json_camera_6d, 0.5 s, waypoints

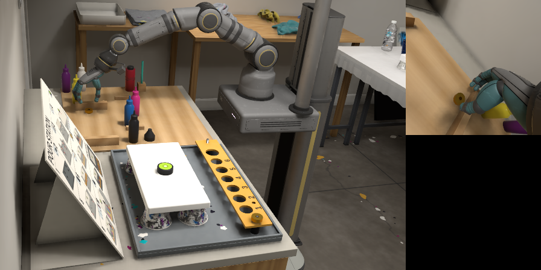R -391 -121 1666, -10 89 45, -92 10 -39, 41, tips 12 12 105, 18 66 105, 3 67 106. Base. Camera 741, 10 -89 -45
{"arm": {"position": [-0.391, -0.121, 1.666], "rotation": [0.386, 0.452, -0.804, -0.917, 0.097, -0.386], "gripper": 0.041, "thumb": [0.012, 0.012, 0.105], "index": [0.018, 0.066, 0.105], "middle": [0.003, 0.067, 0.106]}, "base": [0.000, 0.000, 0.000]}

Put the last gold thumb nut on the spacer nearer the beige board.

{"arm": {"position": [-0.393, -0.089, 1.684], "rotation": [0.386, 0.453, -0.804, -0.916, 0.088, -0.391], "gripper": 0.041, "thumb": [0.012, 0.012, 0.105], "index": [0.018, 0.066, 0.105], "middle": [0.003, 0.067, 0.106]}, "base": [0.000, 0.000, 0.000]}
